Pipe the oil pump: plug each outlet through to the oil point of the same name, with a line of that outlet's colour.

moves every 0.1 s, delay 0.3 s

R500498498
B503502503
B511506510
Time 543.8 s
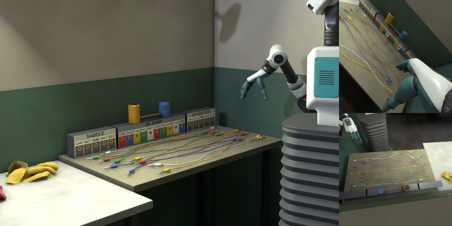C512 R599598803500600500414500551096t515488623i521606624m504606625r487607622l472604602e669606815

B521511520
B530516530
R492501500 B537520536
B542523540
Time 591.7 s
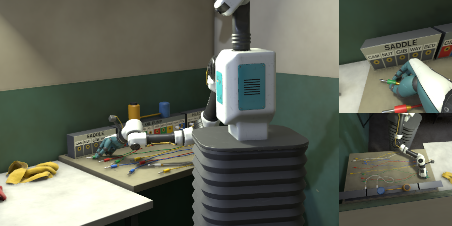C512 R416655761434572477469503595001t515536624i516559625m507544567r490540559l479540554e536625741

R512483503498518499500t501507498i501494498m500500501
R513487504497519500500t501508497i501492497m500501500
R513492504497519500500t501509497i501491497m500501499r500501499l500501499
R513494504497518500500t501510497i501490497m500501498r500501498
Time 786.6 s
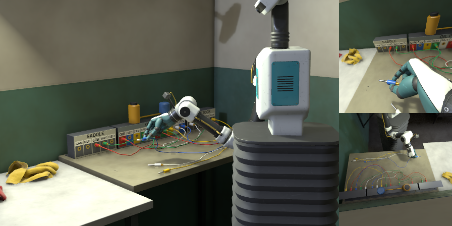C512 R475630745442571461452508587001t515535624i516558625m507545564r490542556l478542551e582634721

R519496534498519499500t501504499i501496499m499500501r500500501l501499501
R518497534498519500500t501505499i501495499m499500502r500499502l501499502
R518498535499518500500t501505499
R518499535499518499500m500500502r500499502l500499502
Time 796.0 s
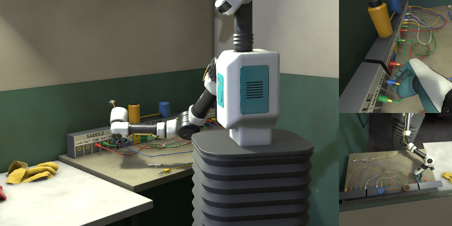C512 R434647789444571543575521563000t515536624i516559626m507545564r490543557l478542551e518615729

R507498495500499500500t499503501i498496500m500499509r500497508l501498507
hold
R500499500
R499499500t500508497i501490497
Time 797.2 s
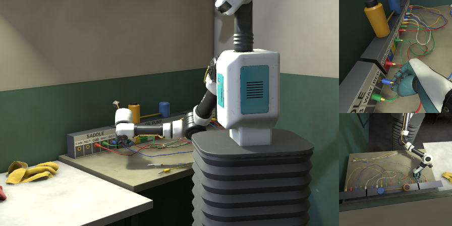C512 R437648786442570541572521566000t514537625i516557626m507543574r490540566l479539560e523616731

R493498506t503500499
R493499506
R493499505i500499499
R494498504t502501500
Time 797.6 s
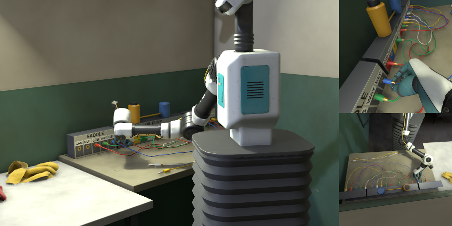C512 R436648787442570541573521566000t514537625i516557626m507543574r490540566l479539560e522616730

R493498506
Rt503501501
Ri500497500
R493499504
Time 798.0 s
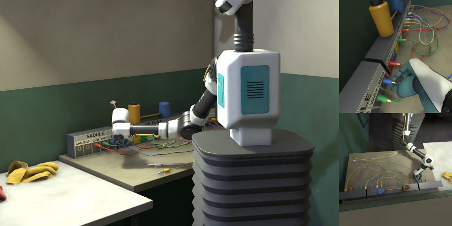C512 R434648789443571541573521565000t514537624i516558625m507544574r490540566l479539560e519615730

Rt505501500
Rt506501500i501495499
R494500504
R498499502t507501500
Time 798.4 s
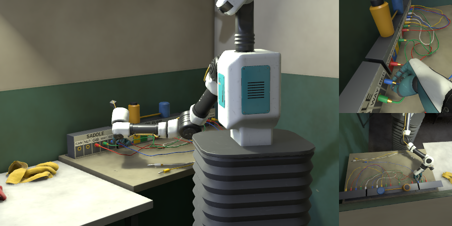C512 R434647789443571541573521565000t513537624i516559626m507544574r490540566l479539560e519615729

R502499499i501494498
R503499498t506501500
Rt505496500i500502499
Rt504491499i499508499
Rt503490499i499510499
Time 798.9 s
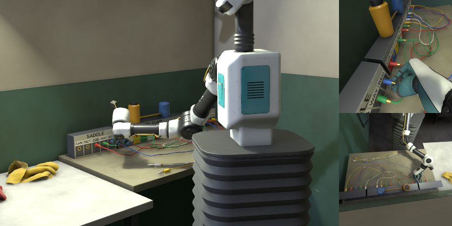C512 R435648789442571541572521566000t516536625i516556625m507544574r490540566l479539560e521615730

R499497500t502491500i499508501
Rt497497500
Rt496501500
Rt496502500
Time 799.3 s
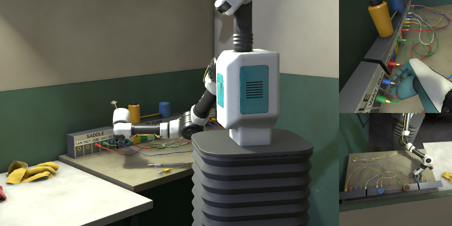C512 R435648789442570541572521566010t520528624i515563624m507544574r490540566l479539560e521615730

R502497498500499500500
R507491493500498500500
R513485486501496500500
R519480476501491499500
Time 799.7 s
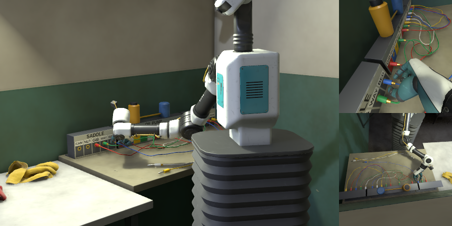C512 R435648789442570541572521566013t516527624i515566625m507544574r490540566l479539560e521615730

R524478468501485499500
R526481464502482499500
R525487463502482498500
R522491463502482498500
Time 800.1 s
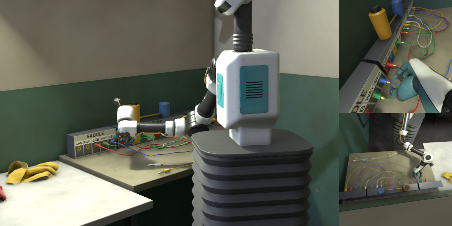C512 R441642781439570536566520573012t515527624i515566625m507544574r490540566l479539560e535613739

R521493462501482499500
R522495459501482499500
R522496459501482499500
R519497464501486499500
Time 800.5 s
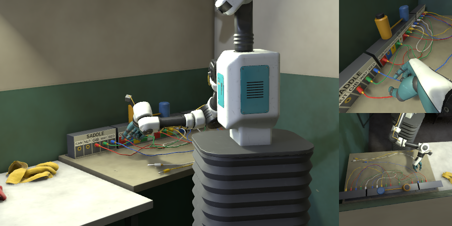C512 R451637765432571521544516588012t515527624i515566625m507544574r490540566l479539560e551602750

R514498472501490499500
R507499484
hold
hold
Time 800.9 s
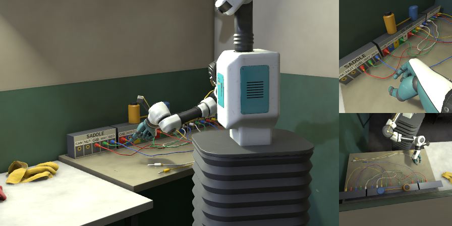C512 R460635750430571507524514596012t515527624i515566625m507544574r490540566l479539560e559593755

hold
hold
hold
B498499500
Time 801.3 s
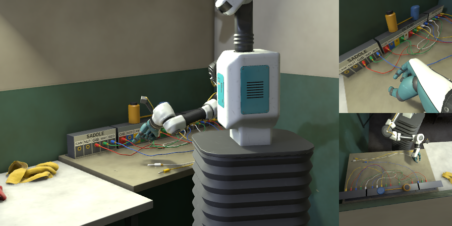C512 R461635747430571505521514597012t515527624i515566625m507544574r490540566l479539560e560594755

B492494501
B483488501
B476483501
B472479502
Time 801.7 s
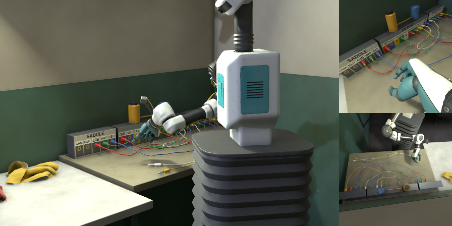C512 R461635748430572506521513597012t515527624i515566625m507544574r490540566l479539560e561594756

B470478502
B472480502
B477484501
B485489501
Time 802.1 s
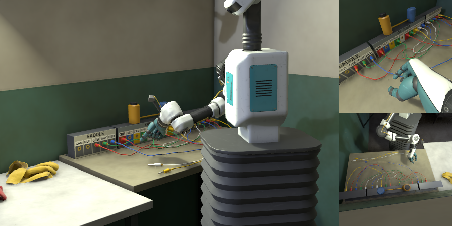C512 R472636758430571505521514597012t515527624i515566625m507544574r490540566l479539560e570594766

B494495500
hold
hold
hold
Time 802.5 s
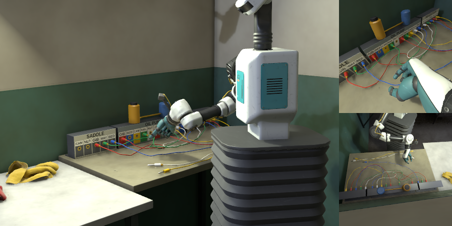C512 R479635764430571505520514597012t515527624i515566625m507544574r490540566l479539560e577595771

hold
hold
hold
hold
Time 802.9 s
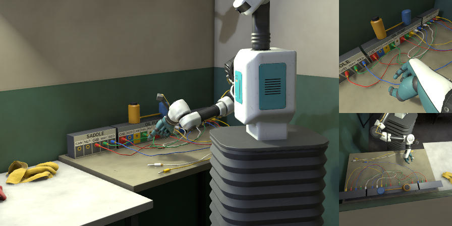C512 R478635763430571505521514597012t515527624i515566625m507544574r490540566l479539560e576594772

hold
R504500489500497500500
R510502478501494500500
R516503468502489500500
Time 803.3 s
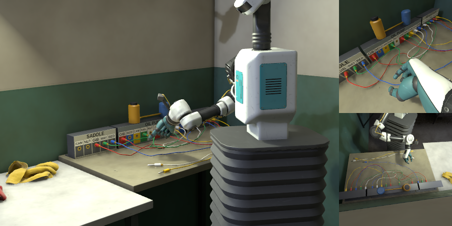C512 R478635764430571505521514597012t515527624i515566625m507544574r490540566l479539560e577594772

R519504461502485500500
R520504461502483500500
R519504463502482500500
R517504465502481500500
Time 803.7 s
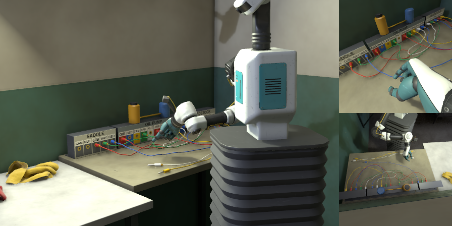C512 R484637751430572496506512599012t515527624i515566625m507544574r490540566l479539560e589608759

R516504467502482501500
R515504468502482501500
R515504468502481501500
R514505468502481501500
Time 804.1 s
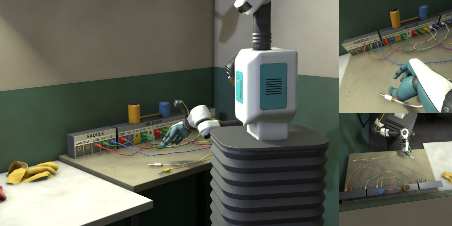C512 R491639738433572482483509598012t515527624i515566625m507544574r490540566l479539560e601611748

R514506469502482501500
R514506469502482501500
R513507470501482501500
R511507475501485501500
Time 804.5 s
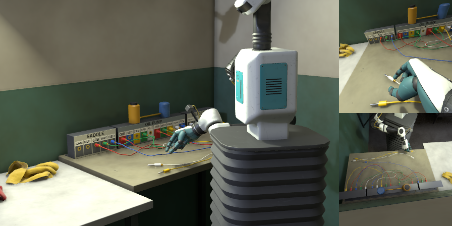C512 R499641723440572465454505589012t515527624i515566625m507544574r490540566l479539560e618610732

R508507481501489501500
R504504489500494500500
hold
hold
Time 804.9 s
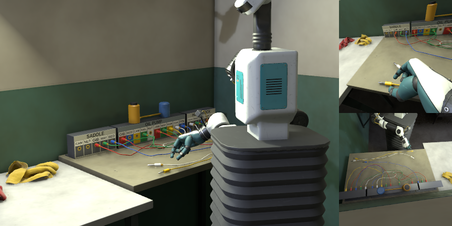C512 R505645712448572454436502577012t515527624i515566625m507544574r490540566l479539560e625608720

hold
R499499498
R498499498
R492502499500499500500
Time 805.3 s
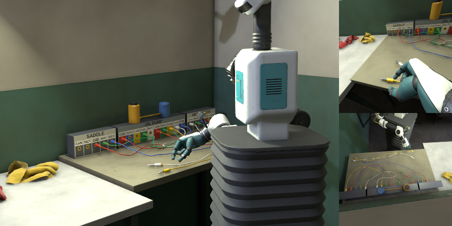C512 R505645712449572453435503576012t515527624i515566625m507544574r490540566l479539560e626608720

R486506500500497500500
R480514501500496500500
R477522501500496500500
R483522500
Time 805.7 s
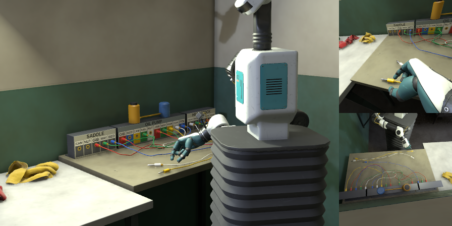C512 R502646712450572452433503574012t515527624i515566625m507544574r490540566l479539560e623609724

R492518499501499500500
R498513498
R499508498t500504500i500495500
R499504499
